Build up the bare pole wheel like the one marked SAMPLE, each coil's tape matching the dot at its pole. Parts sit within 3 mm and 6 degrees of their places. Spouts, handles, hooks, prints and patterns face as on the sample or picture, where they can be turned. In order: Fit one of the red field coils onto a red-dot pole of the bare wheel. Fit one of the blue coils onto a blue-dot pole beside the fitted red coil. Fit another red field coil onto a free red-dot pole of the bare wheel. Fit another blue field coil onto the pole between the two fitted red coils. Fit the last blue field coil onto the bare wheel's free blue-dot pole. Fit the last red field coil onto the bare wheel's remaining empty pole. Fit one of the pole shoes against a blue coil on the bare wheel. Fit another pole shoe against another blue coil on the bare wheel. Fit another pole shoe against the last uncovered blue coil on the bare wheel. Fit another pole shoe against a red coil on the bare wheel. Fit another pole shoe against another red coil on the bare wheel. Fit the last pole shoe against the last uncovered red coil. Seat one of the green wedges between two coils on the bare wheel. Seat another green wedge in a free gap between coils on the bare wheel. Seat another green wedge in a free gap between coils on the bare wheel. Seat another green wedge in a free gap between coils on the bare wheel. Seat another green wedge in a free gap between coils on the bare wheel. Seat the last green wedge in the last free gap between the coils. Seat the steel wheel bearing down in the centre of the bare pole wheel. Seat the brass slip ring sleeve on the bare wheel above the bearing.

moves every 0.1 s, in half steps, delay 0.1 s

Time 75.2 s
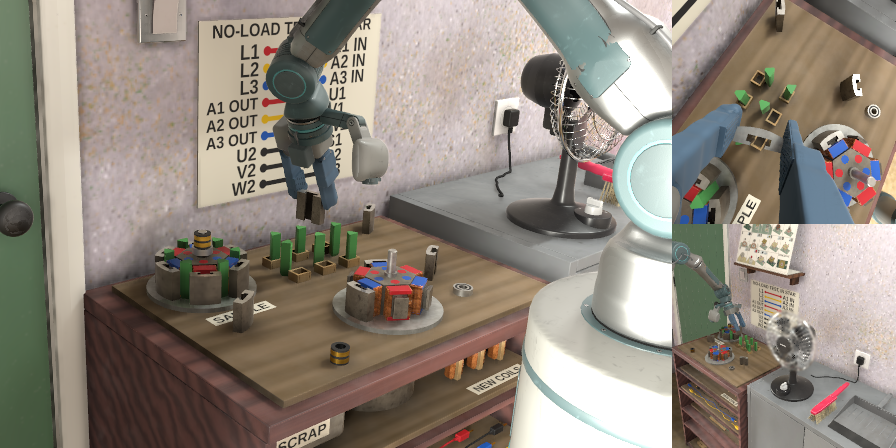C519 R504615592524590536584500446047e541491520

R551490457499540498500
R552490456498540501500
R551490454500540500500
R551490454500542500500
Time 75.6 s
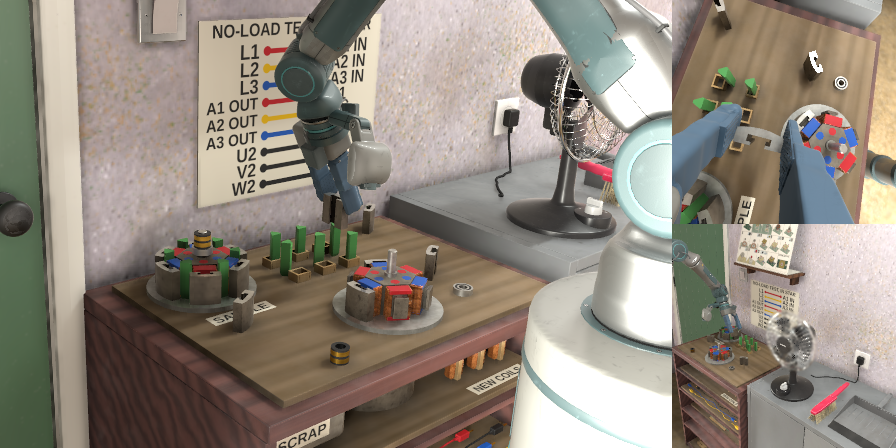C519 R515613582534590527562500422047e543488518

R548490454500540500500
R550490456498540501500
R550490456498540501500
R551490454500542500500
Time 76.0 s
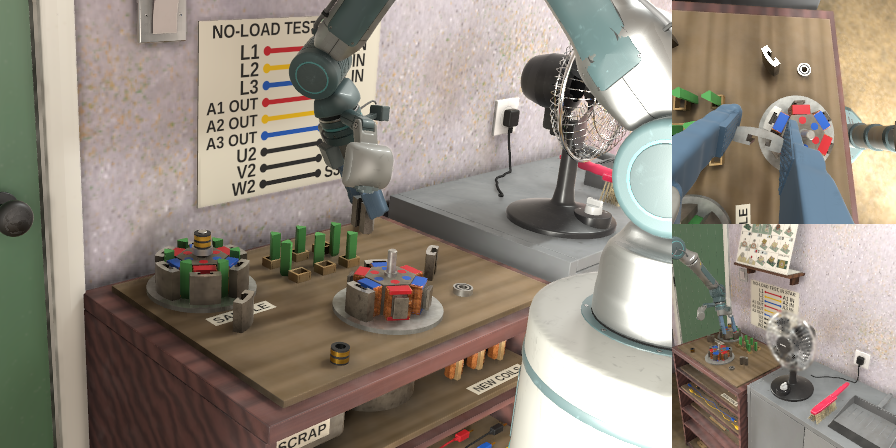C519 R525612574540590516538500407047e546484517

R550490456500542500500
R548490454500540500500
R548494454500540500500
R547508455500540500500
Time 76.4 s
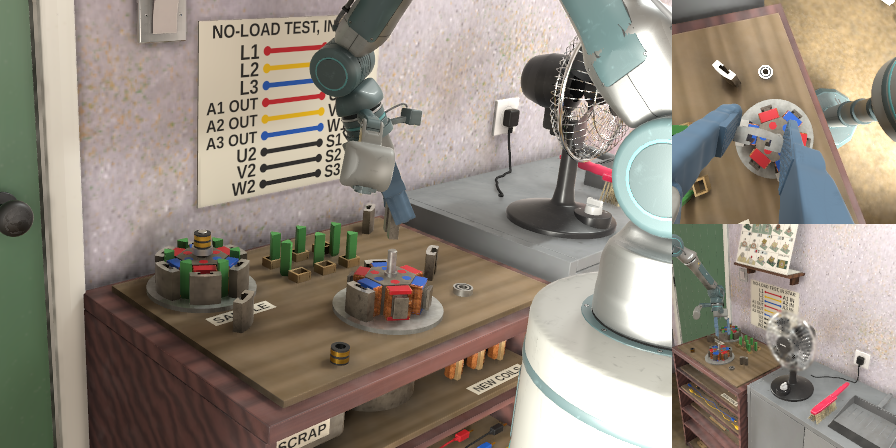C519 R535610565543590504510500400047e550481516

R547528455500542500500
R545554456498540501500
R543568460500536500500
R534562469500528500500
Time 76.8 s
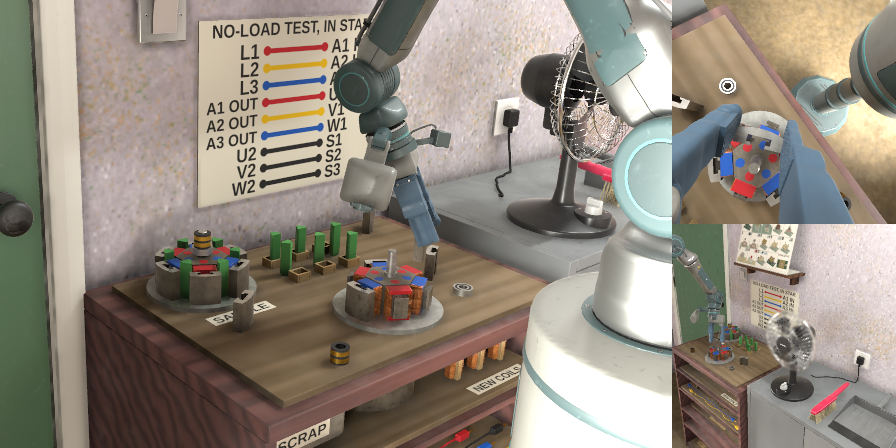C519 R544618556543590492481500402047e553481518

R523542477500520500500
R511518488
R505504494
R500496497
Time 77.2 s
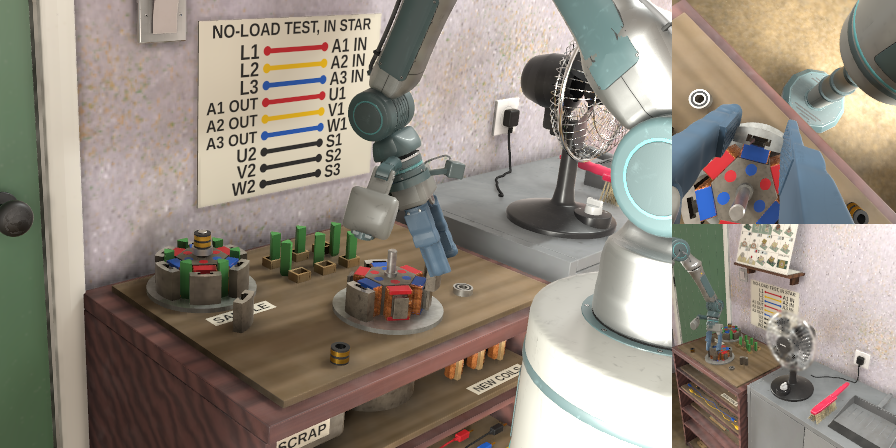C519 R548626552542590486470500405047e552485523

hold
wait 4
R500498500
hold
hold
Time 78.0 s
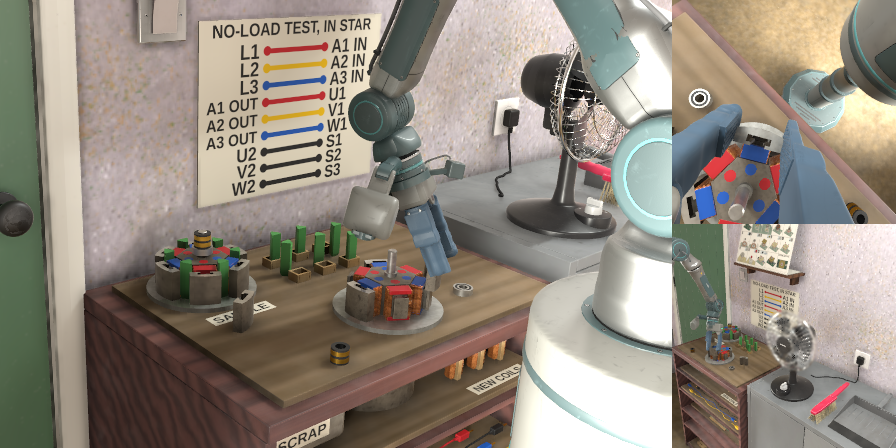C519 R548626552542590487470500405047e552485523

hold
R499498498
R496502498
R496510498
R499518498
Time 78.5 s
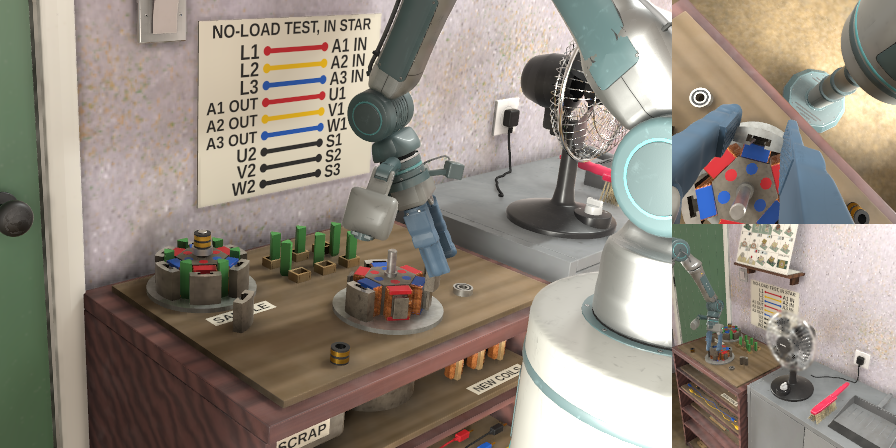C519 R548627553542590487470500405047e551486524

R500536500
R500550500
R500546497
R500530497
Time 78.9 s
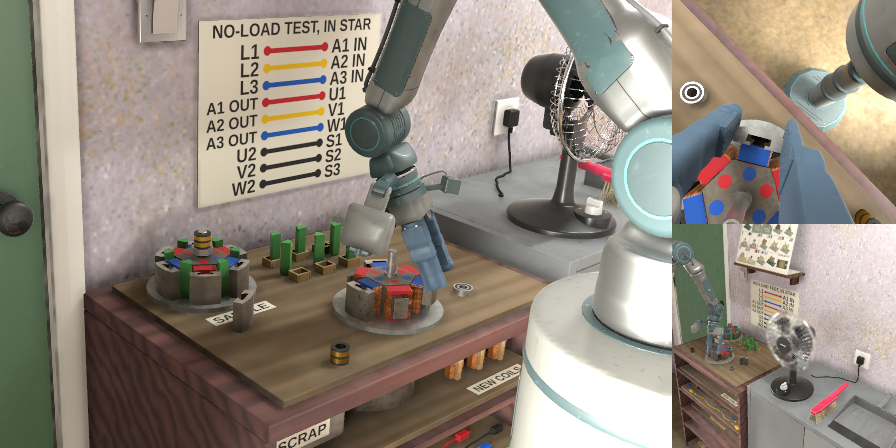C519 R547634553542590486470499405047e548491527

R500510497500500500500
hold
hold
hold
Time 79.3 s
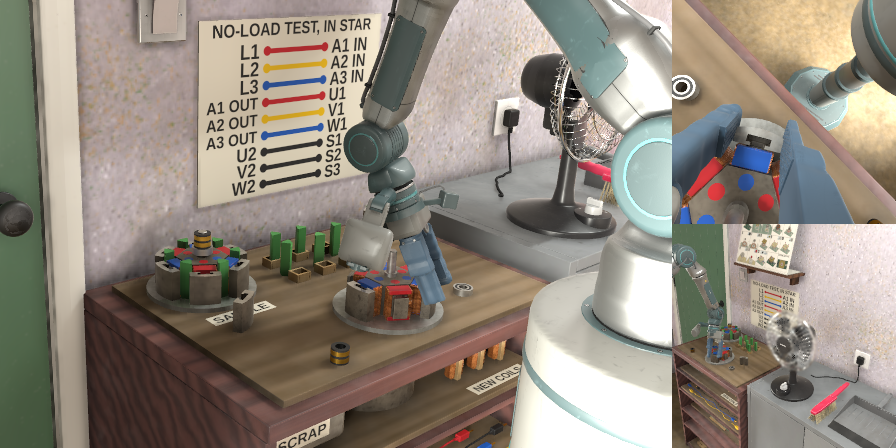C519 R547638553542590486470499405047e547494529

R500498497502500499510
R500498497502500499507
hold
hold
hold
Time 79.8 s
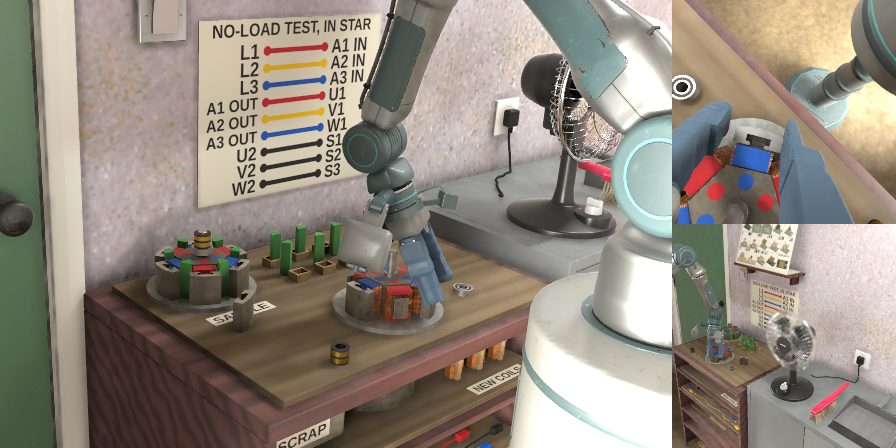C519 R547638553543589487470500405057e546494529

R501496494
R501484494
R499464496
R500442507500500503500
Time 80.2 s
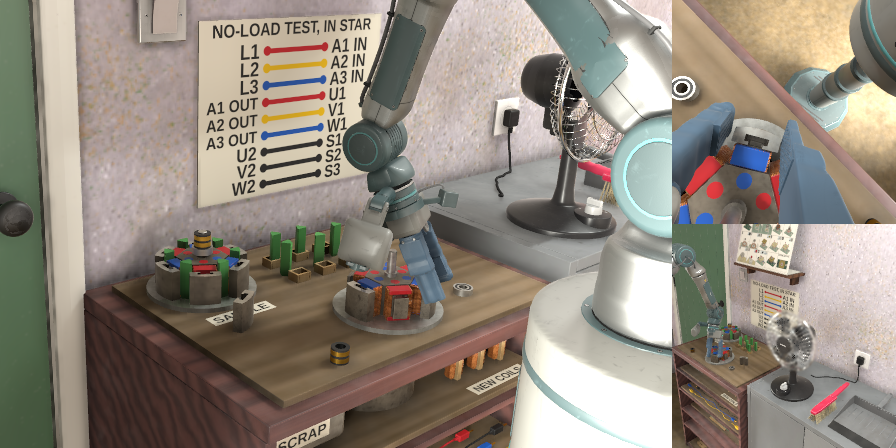C519 R547636552543589487470500405054e547493528

R501422519502500506500
R502430548505498514506
R499460579507498524500
R497498604509496530500
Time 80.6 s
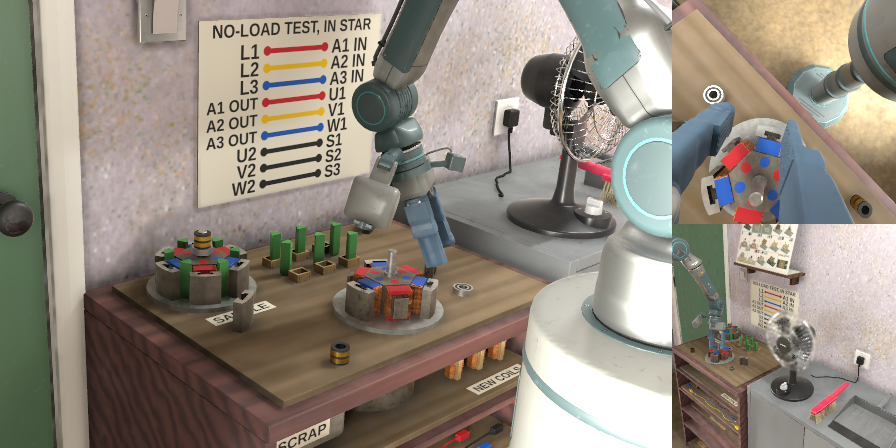C519 R547623559536592489471500404054e554484523

R498522616510496532500
R498534616511496534500
R497536614511496534500
R497530600512496531500
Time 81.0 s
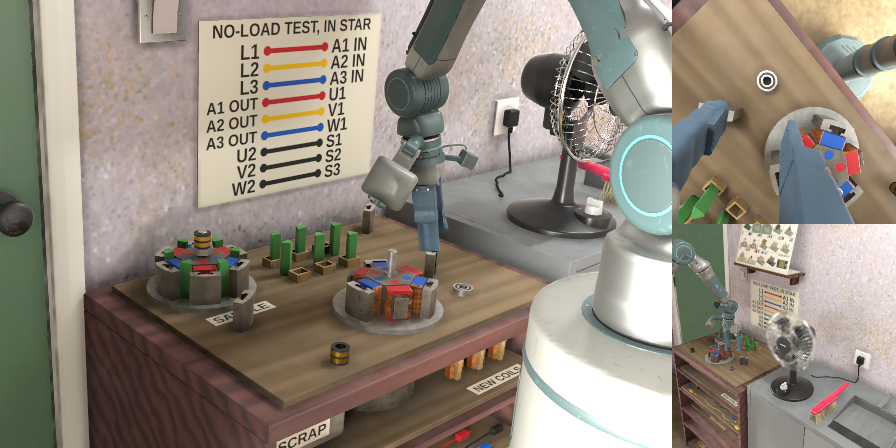C519 R546628582515599495473499404060e562487532

R497522576509498523500
R499512544506498515500
R498504518
hold
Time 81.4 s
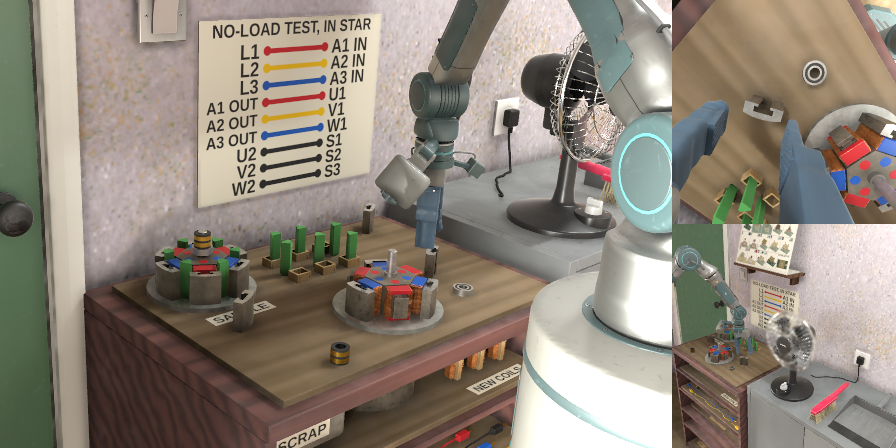C519 R546633596500600499475499403060e568493540

hold
hold
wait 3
R501498494
hold
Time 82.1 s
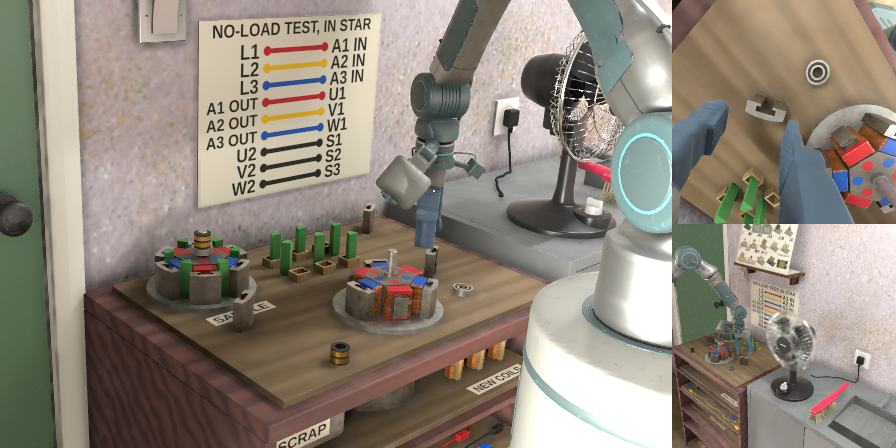C519 R546633596500600500475500403060e568493540

hold
hold
R500506497
R502518499
R500532500499500498500
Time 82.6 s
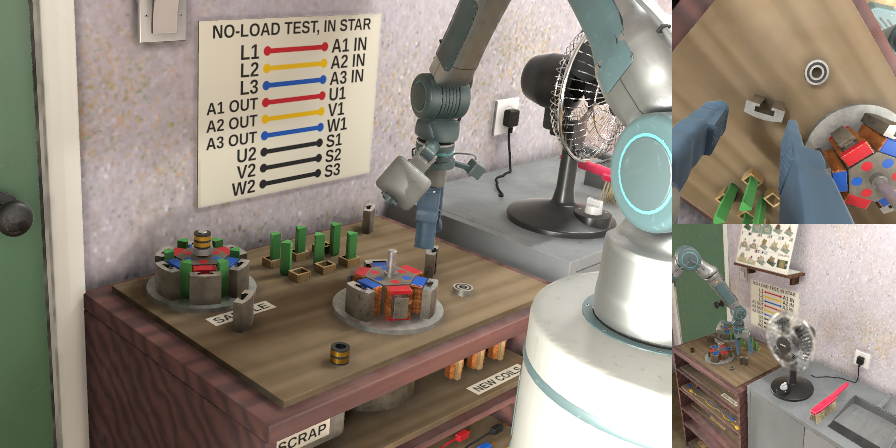C519 R546633596500600500475500403060e568493541

R501538502
R500530500
R502516499500500500460
R502504499500500500460
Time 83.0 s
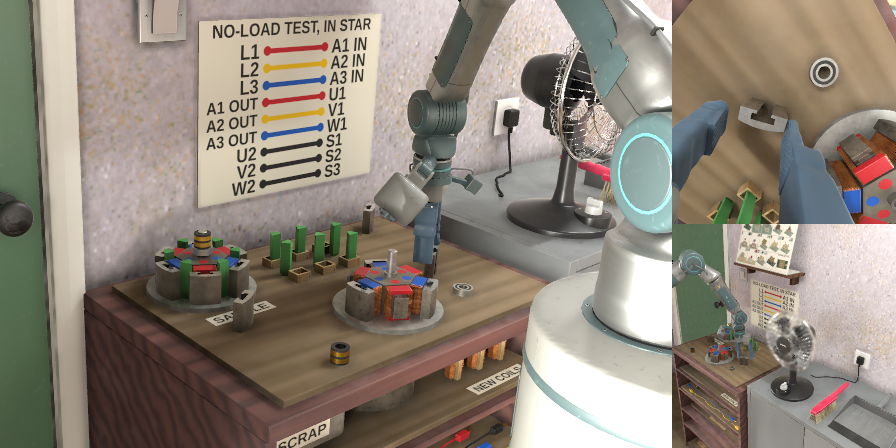C519 R546640596501600499475499403060e566498544

R502500499500500500460
R502498499501500502460
R500496497501500502490
R500496497500500500490
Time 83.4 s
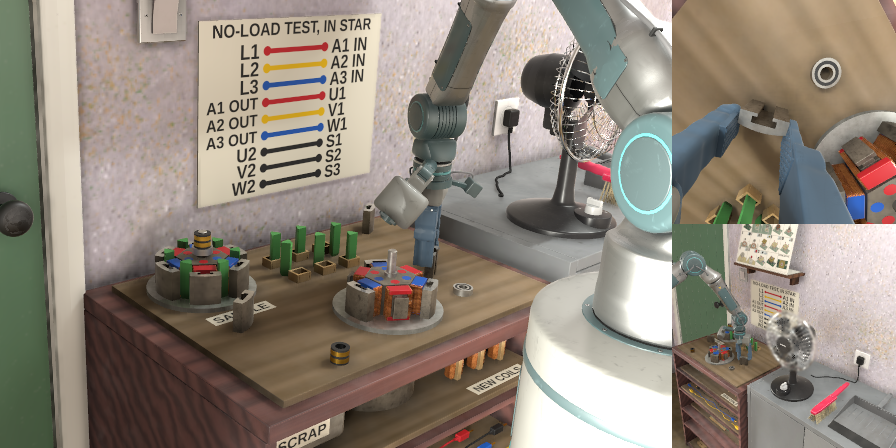C519 R546641596501600499475499403047e566499545

R499496498502500499490
hold
R500496497
R502496499500500500500
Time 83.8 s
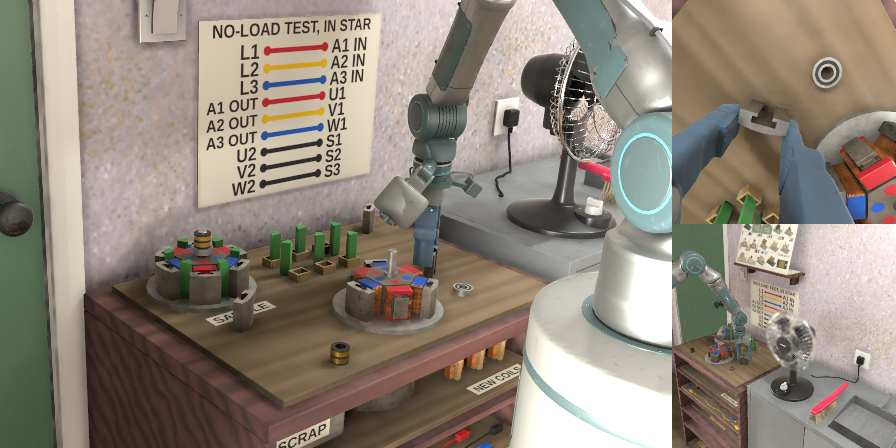C519 R546641596501600500475500403047e566499545

hold
R500496497
hold
hold
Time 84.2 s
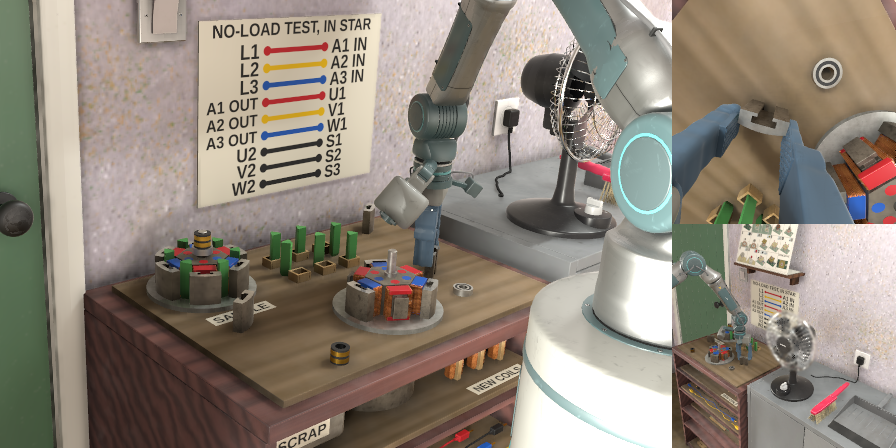C519 R546641597501600499475499403047e566499545

hold
R494478492
R487456485
R465432468500502500500
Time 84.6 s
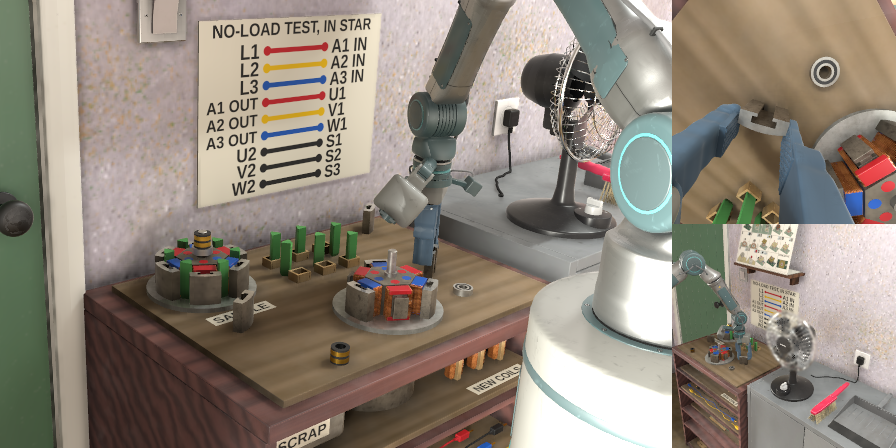C519 R545639596501600499475500403047e566498544

R450422452
R430426439500502500500
R422440430500502500500
R416464425500504500500
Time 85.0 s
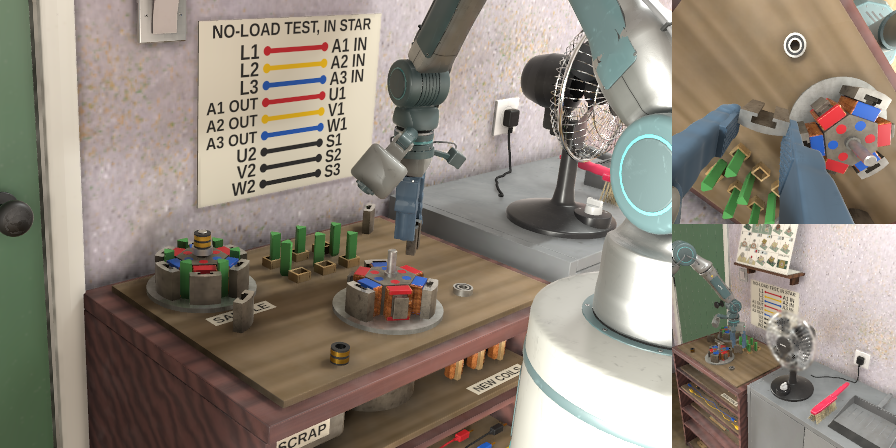C519 R536627588501600500474500404047e563488534

R411484421
R411502421500504503500
R415512423
R434518441
